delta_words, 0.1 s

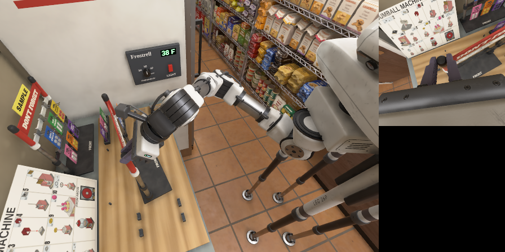R -180 423 238, -70 71 -10, -15 0 99, 20. Base. Camera 1683, -1 78 63, 100 1 0

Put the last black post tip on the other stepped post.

R right 0 tipaway 0 open 14 B500500500
